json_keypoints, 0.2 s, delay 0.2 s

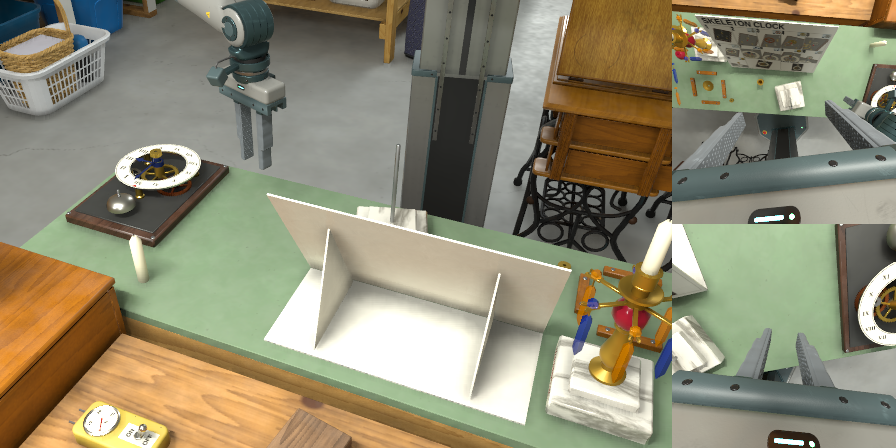R 378 -384 144, 1 -1 -100, -54 -84 0, 40. L 513 -99 534, 0 0 -100, 0 -100 0, 128. Base. Camera 1381 -69 788, -78 -12 -61, -17 99 1
{"right": {"points": [376.9, -383.6, 264.2, 393.6, -359.1, 144.2, 361.4, -409.3, 144.2]}, "left": {"points": [513.0, -98.8, 653.9, 512.7, -172.5, 533.8, 512.7, -24.5, 534.1]}, "base": [0.0, 0.0, 0.000]}

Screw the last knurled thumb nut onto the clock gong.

{"right": {"points": [359.6, -271.8, 277.4, 374.5, -245.1, 157.6, 345.6, -297.2, 157.2]}, "left": {"points": [512.9, -98.9, 654.0, 512.7, -172.7, 533.9, 512.7, -24.7, 534.2]}, "base": [-0.1, 0.0, 0.000]}
